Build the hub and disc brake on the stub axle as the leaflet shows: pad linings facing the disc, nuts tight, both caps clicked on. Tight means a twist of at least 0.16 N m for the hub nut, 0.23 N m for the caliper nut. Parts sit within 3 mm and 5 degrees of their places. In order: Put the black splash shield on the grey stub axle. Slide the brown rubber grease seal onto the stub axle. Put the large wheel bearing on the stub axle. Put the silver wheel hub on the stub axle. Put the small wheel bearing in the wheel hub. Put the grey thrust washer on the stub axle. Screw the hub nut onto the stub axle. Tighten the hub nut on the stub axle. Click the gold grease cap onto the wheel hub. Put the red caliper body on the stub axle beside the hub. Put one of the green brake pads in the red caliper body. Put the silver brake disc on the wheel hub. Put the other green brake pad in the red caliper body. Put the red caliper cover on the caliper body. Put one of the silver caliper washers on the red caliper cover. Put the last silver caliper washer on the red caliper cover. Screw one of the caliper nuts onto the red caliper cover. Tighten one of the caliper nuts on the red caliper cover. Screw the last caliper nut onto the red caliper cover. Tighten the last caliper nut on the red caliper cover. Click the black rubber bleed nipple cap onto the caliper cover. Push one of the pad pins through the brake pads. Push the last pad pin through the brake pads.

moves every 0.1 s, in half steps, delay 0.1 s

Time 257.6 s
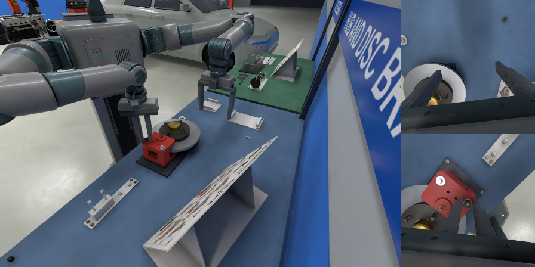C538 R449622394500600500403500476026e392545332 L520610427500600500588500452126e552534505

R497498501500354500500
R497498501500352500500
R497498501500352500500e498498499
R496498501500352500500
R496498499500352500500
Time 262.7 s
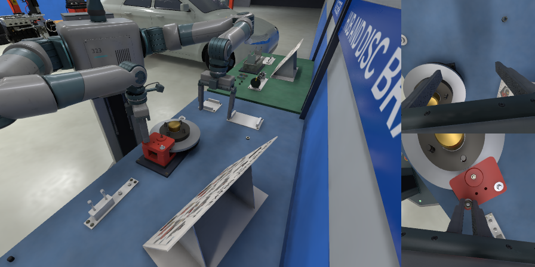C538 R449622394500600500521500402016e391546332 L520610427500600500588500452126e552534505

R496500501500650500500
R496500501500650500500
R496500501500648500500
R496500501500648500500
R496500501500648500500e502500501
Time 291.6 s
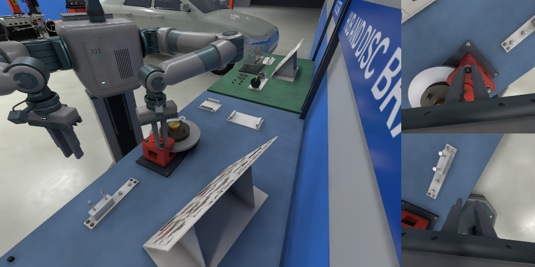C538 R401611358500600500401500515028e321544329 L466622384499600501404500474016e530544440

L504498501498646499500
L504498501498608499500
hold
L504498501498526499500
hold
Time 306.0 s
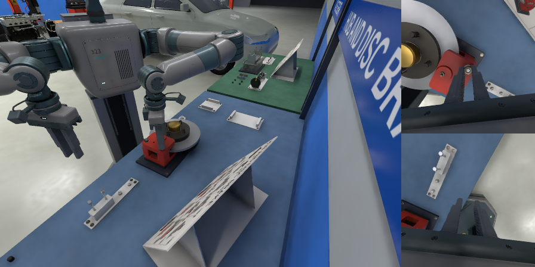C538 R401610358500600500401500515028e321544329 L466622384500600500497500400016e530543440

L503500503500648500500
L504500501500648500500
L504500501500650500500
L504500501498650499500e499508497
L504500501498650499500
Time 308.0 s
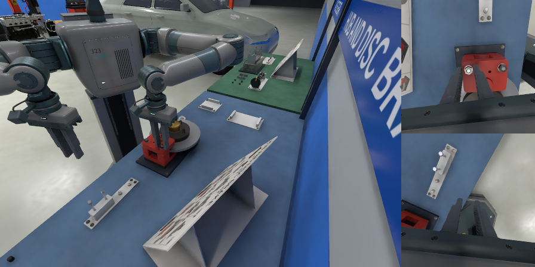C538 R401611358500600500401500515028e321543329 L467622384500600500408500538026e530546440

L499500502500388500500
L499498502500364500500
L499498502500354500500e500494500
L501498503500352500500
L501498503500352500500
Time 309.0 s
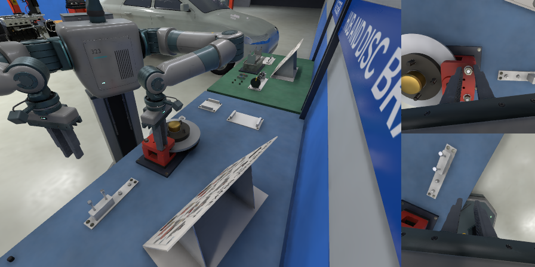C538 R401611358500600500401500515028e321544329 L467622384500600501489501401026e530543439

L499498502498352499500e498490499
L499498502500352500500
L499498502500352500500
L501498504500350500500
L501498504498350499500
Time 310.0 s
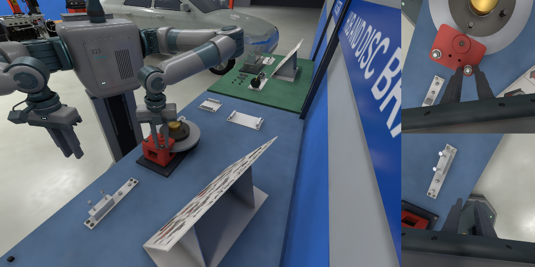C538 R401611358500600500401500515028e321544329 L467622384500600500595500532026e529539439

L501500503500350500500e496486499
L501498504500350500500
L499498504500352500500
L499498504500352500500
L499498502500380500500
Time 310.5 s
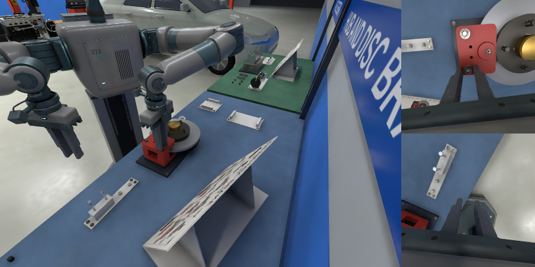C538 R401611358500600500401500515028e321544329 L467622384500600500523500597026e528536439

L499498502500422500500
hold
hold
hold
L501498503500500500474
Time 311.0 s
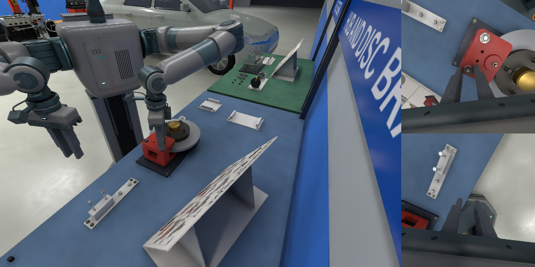C538 R401611358500600500401500515028e321544329 L467622384500600500489500599026e528535439

hold
hold
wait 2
L501498503498528499500
L501498503498570499500
L501498503498612499500e499506497
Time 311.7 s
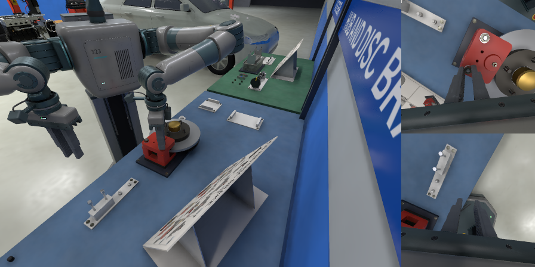C538 R401611358500600500401500515028e321544329 L467622384500600500495500600016e528536439

L501498503500636500500
L501498503500646500500
L501498503500648500500
L501498503500648500500
L501498503500648500500
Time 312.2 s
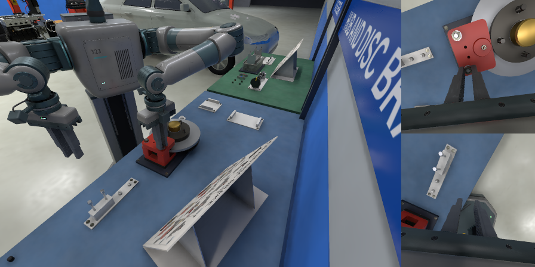C538 R401611358500600500401500515028e321544329 L467623384500600500576500565016e529538439

L501498503500648500500e504512501
L501498503499650502500
L501498503499650502500
L503498503499650502500
L503498503500648500500e502508501
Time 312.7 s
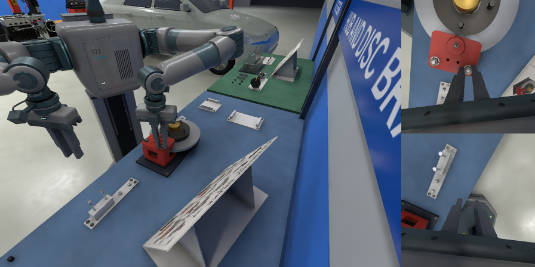C538 R401611358500600500401500515028e321544329 L466623384500600500596500471016e529541439

L503498503500648500500
L503498503500648500500
L503498503500648500500
L503498503500648500500
L503498503500650500500e502508501
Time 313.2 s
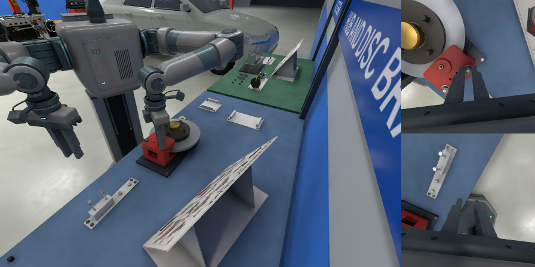C538 R401611358500600500401500515028e321544329 L466623384500600500527500404016e530543439

L503498503500650500500
L503498503500650500500
L504498501500648500500
L504498501500648500500e502508501
L504498501500648500500
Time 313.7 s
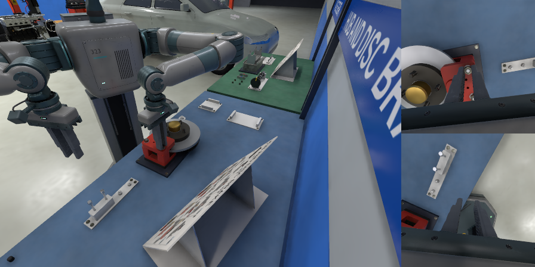C538 R401611358500600500401500515028e321544329 L466623384500600501433500426016e530545439

L504498501498648499500
L504498501498648499500
L504498501498648499500e500504500
L502498501500622500500
L502498501500578500500
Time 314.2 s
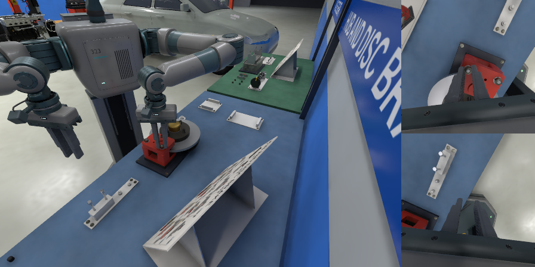C538 R401611358500600500401500515028e321544329 L467623384500600500401500517016e530546440

hold
hold
hold
hold
L502498501498500499515
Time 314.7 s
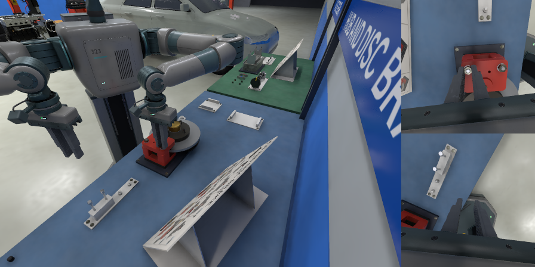C538 R401611358500600500401500515028e321544329 L467623384500600501409500540016e530546439

L502498501498500499510
hold
hold
hold
L499498504499472502500
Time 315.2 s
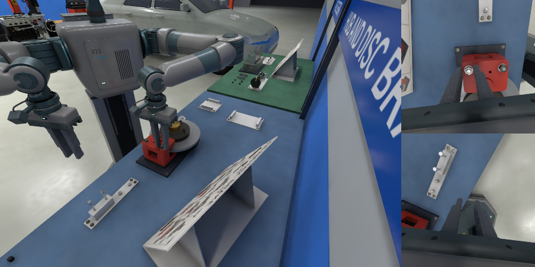C538 R401611358500600500401500515028e321544329 L467623384500600500409500541026e530546439

L499498504499428502500
L501498504500386500500
L501498503500364500500e500496500
L501498503500354500500
L499498502500352500500
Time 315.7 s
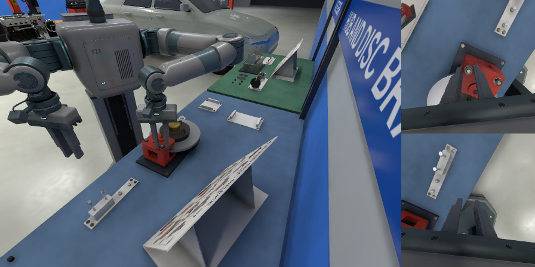C538 R401610358500600500401500515028e321544329 L467623384500600500403500475026e530545440

L499500504500352500500e500494500
L499500502500352500500
L501498503500352500500
L501498503500350500500e498492499
L501498503500350500500
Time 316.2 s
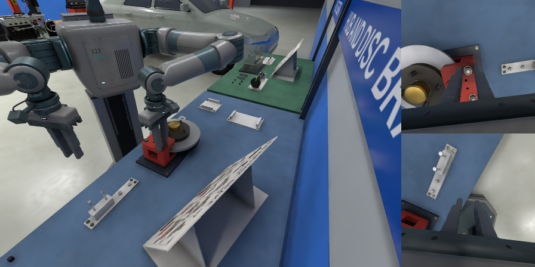C538 R401611358500600500401500515028e321544329 L467623384500600500469500405026e530544440

L499498502500350500500
L499498504500352500500
L499498504500352500500e498488499
L501498504498352499500
L501498503498350499500
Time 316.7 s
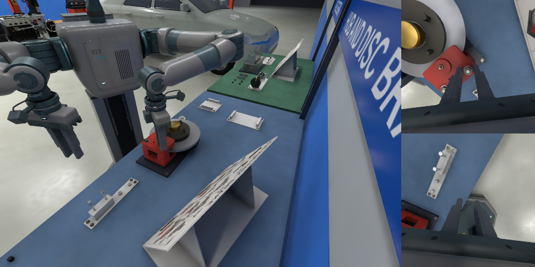C538 R401610358500600500401500515028e321544329 L467623384500600500564500423026e530541439

L499498502500350500500
L499498502500350500500
L499498502500352500500
L499498502500352500500e498490499
L501498503500352500500
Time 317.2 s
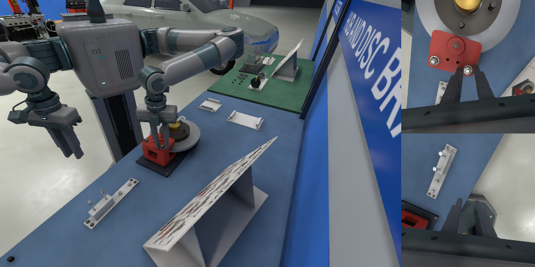C538 R401611358500600500401500515028e321544329 L467623384500600500599500513026e529540439

L501498504500350500500
L501498504501350498500
L499498504501350498500e495486496
L499498502500352500500
L499498502500352500500
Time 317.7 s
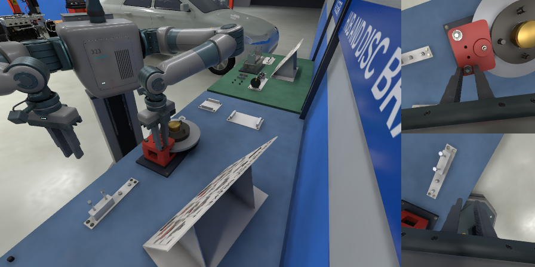C538 R401610358500600500401500515028e321544329 L467623384500600500542500591026e529537439

L501500503500380500500
L501498503500422500500
hold
L499498502
hold
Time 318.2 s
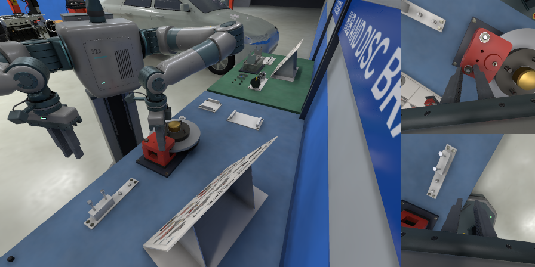C538 R401611358500600500401500515028e321544329 L467623384500600500489500599026e529536439

L499498504500500500474
hold
hold
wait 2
L499498502500528500500
L499498502500570500500e499504497
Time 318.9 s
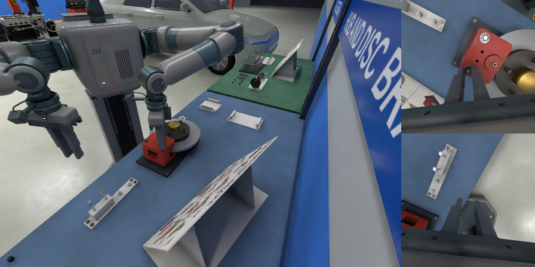C538 R401611358500600500401500515028e321544329 L467623384500600500491500600016e529536439

L499498502500610500500
L499498502500634500500
L501498503500644500500
L501498503500646500500e504514501
L501498504499648502500
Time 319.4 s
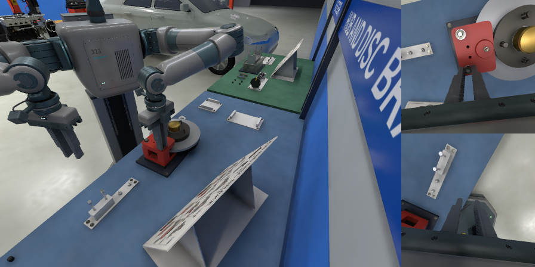C538 R401611358500600500401500515028e321544329 L467623384500600500568499573016e529538439

L501498504499648502500
L501498504499648502500e502510501
L501498504500648500500
L501498504500646500500
L503498505500646500500
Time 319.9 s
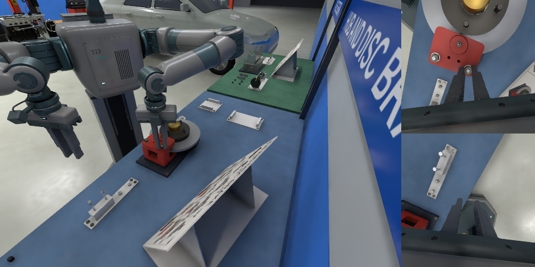C538 R401610358500600500401500515028e321544329 L466623384500600500598500482016e529540439

L503498505500646500500
L503498505500648500500
L503498503500648500500e502508501
L503498503500648500500
L503498503500648500500
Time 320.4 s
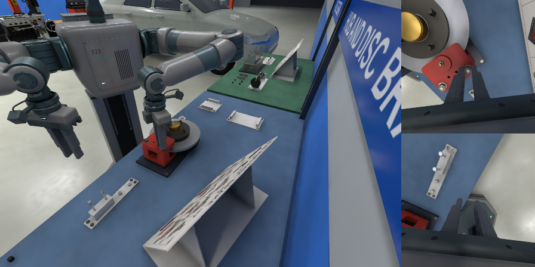C538 R401610358500600500401500515028e321544329 L466623384500600500539500408016e530542439

L503498503500648500500
L505498504500648500500
L505498504500646500500e502510501
L504498501500646500500
L504498501500646500500
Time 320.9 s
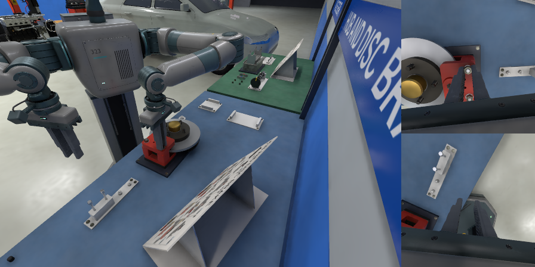C538 R401610358500600500401500515028e321543329 L466623384499600500444500417016e530544440

L504498501498648499500e497502497
L504498501498648499500
L504498501498640499500
L504498501498626499500
L502498501498606499500
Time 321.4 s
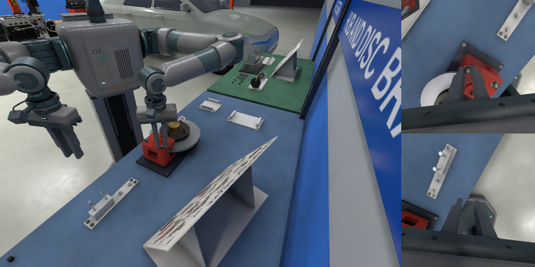C538 R401611358500600500401500515028e321544329 L466623384500600501400500499016e530545440

L502498501498588499500
L502498501498564499500
hold
hold
hold
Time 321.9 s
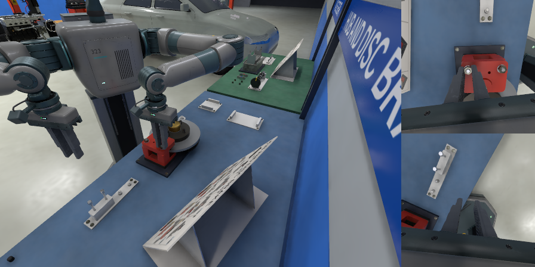C538 R401611358500600500401500515028e321544329 L467623384500600500408500539016e530546440

hold
hold
L502498501500502500514
L502498501500502500512
hold
hold
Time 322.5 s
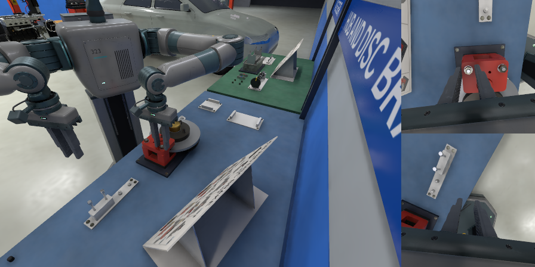C538 R401611358500600500401500515028e321544329 L467623384500600500408500540028e530546440

R498500499 L501494504
R491506482500506500500 L501476504498496499500
R481514460500512500500 L506454508498486499500
R468524434500522500500 L521430521500470500500
R458534413500530500500 L542420538500450500500e528446551
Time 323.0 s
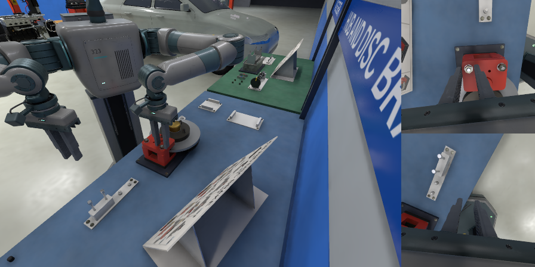C538 R399612355500600500402500519028e317545331 L467619384500600500407500537028e531543441

R452540399498538499500 L569428561500430500500e546448581
R450542392498544499500 L589446576500414500500e559458606
R450542392497548501500 L601468586500406500500
R452540393497550501500 L602484589502402501500
R451542395497550501500 L600494588502400501500
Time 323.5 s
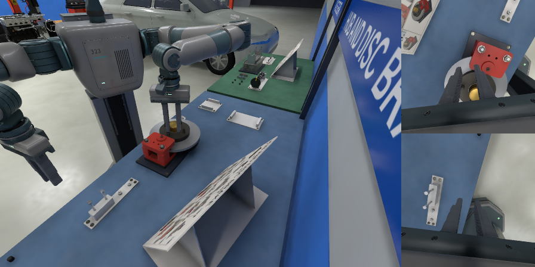C538 R390620335500600500410500544028e304551336 L482608396500600499401500488028e542535461

R451542395498550499500 L598502587502400501500
R450542392498550499500 L600506588502400501500e540504626
R450544392498550499500e485510508 L602508589502402501500e533502628
R450546392497546501500 L603508587500406500500
R453548397497542501500 L597508585500414500500
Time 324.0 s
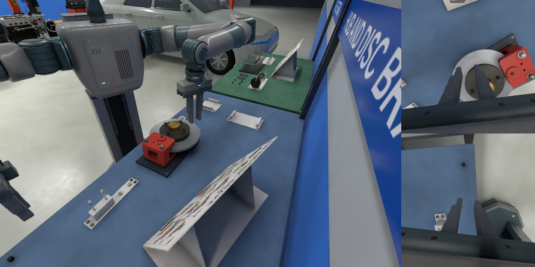C538 R380629314500600501430500572028e299554339 L502609412500600500430500428028e550536486

R457546409497536501500 L587508576501430498500
R466544427498528499500 L574506565503446499500
R478540451498518499500 L556504549503462499500
R488536471498510499500 L539502535500474500500
R493524487 L523502522
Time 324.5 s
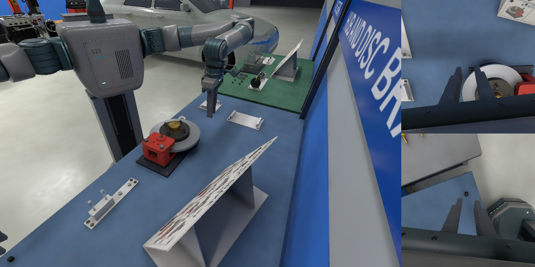C538 R373638298500600501447500585028e299556339 L517610425500600500466500406028e553539503

L512500514
hold
R499498502 L501498504
hold
hold
hold
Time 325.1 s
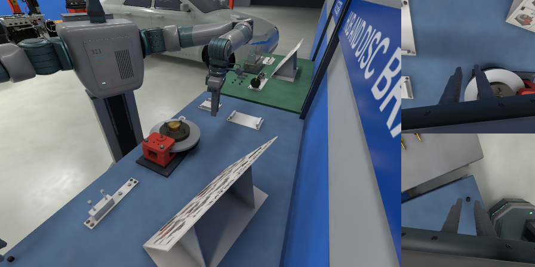C538 R372640297500600500448500585028e299557338 L519610427500600500470500405028e553539506

hold
R501496503
R503496503
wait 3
R499500502
R499516504
R499534504
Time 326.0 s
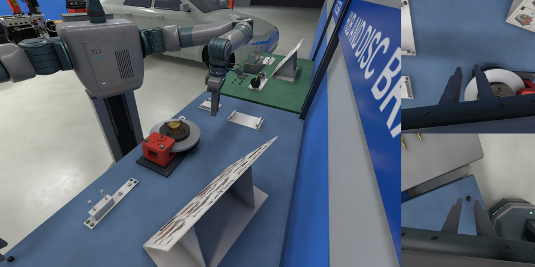C538 R373640297500600500448500585028e299557338 L519610427500600500470500405028e553539506

R499548504
R499552504
R499546504
R501534503
R501520503
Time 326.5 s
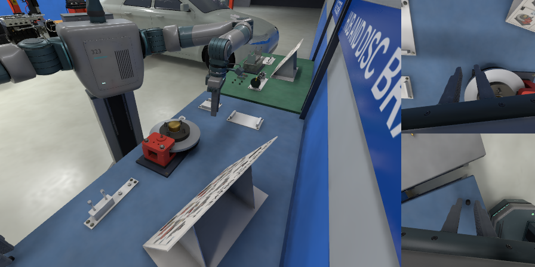C538 R373649297500600500448500585028e301560338 L519610427500600500470500405028e553539506

hold
R499502502
hold
R499498502500500500472
hold
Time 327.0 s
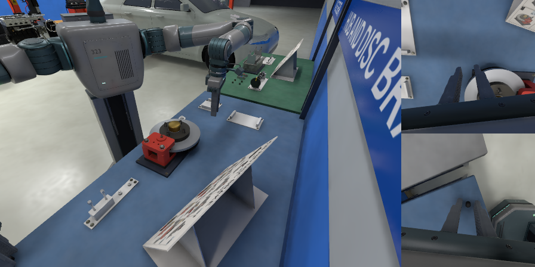C538 R373651297500600500448500585028e301560338 L519610427500600500470500405028e553539506

hold
hold
hold
hold
R507482511500498500500
R518464524500494500500
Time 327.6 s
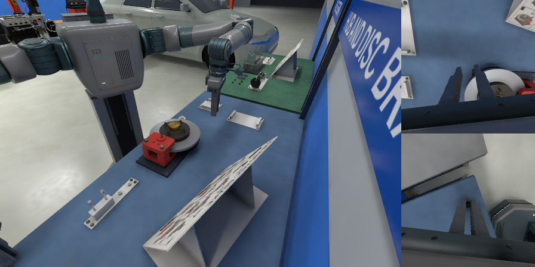C538 R373651298500600500447500585011e301560338 L519610427500600500470500405028e553539506

R539452548500488500500e511480493
R559448571500480500500
R578452592500472500500
R589454605500468500500
R593456611500464500500
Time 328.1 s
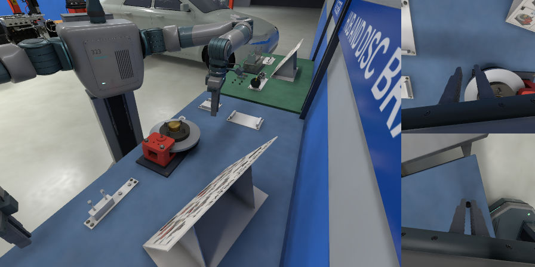C538 R384642310500600499437501577011e305557336 L519610427500600500470500405028e553539506

R596458614502462501500
R596460614502458501500e582488467
R596462616502456501500e592484466
R596462616502454501500
R596462616500454500500
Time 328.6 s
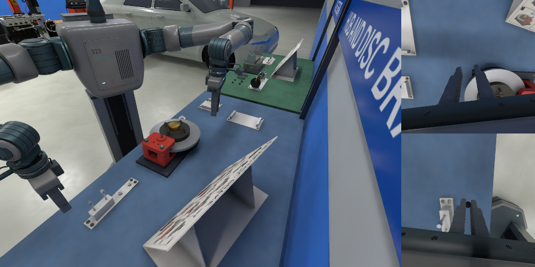C538 R404635332500600499418500557011e320555329 L520610427500600500470500405028e553539506

R596462616500452500500
R596460614501452498500e629484477
R596460614503452499500e631480482
R596460614503452499500e638476489
R596464616502452501500e648476496
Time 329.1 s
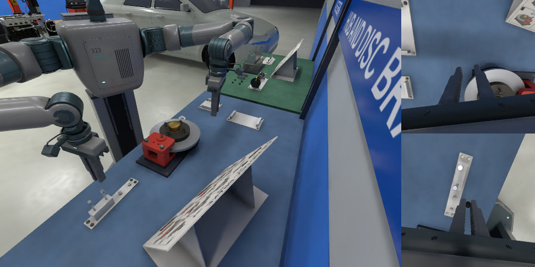C538 R423627354500600500404500528011e344551325 L520611427500600500470500405028e553539506

R596462614500452500500 Le499500496
R596460614500454500500
R596462616501456498500
R596464616503458499500
R594464613503460499500
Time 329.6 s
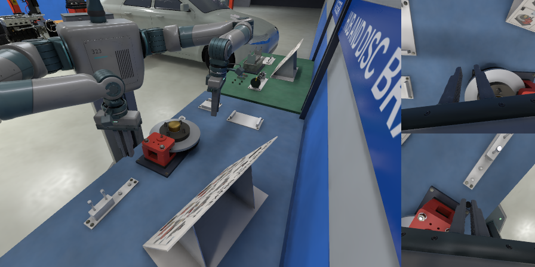C538 R442620376500600499400500497011e374546327 L520610427500600500470500405028e553539506

R593466611501464498500
R589470605501468498500
R577480595500474500500
R565490581500478500500
R545504558501486498500
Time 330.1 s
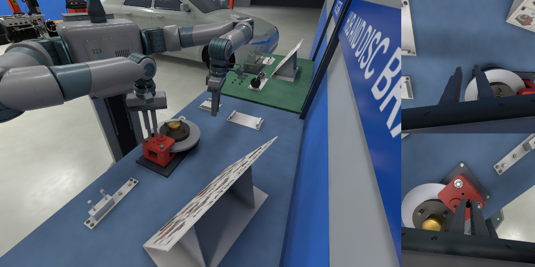C538 R460615395499600500403499476011e400543336 L520611427500600500470500405028e553539506

R527514536501490498500
R512516516
hold
hold
hold
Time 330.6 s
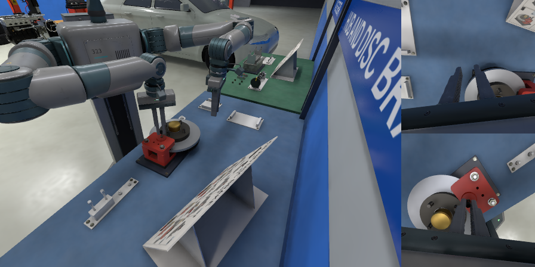C538 R464618400500600500404500471011e405545338 L520610427500600500470500405028e553539506

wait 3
R494498498
hold
R494498498
hold
hold
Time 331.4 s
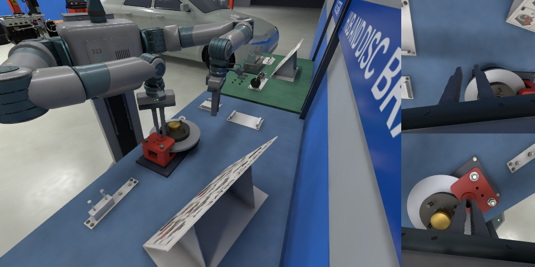C538 R463618399500600500404500471011e405545338 L520610427500600500470499405028e553539506

hold
R497500501
R497502501
R499504502
R499508502
R498510499
R498512499
R498512499
